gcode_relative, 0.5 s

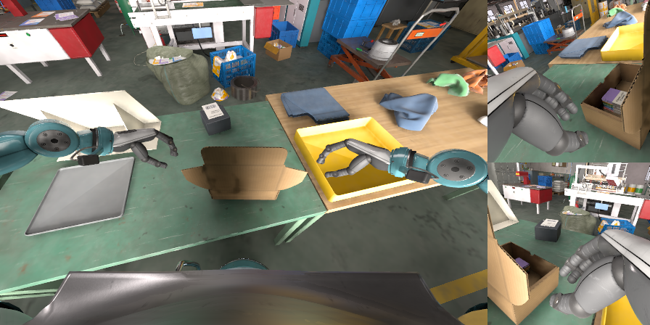R 388 -230 1000, -5 63 -78, 96 26 15, 27, tips 15 26 124, 21 68 126, 4 68 125. L 421 224 995, -9 -44 -89, -86 48 -15, 28, tips 15 -25 124, 21 -68 125, 5 -68 125. Base. Head 0 54. Camera 132 0 1377, 58 0 -81, 0 -100 0

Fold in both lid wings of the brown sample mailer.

T1 G91 G1 X-13.9 Y19.6 Z8.3 A5.0 B9.4 C-13.6 S27.8
T2 G91 G1 X-22.6 Y-5.5 Z7.8 A-9.1 B9.1 C14.3 S28.2
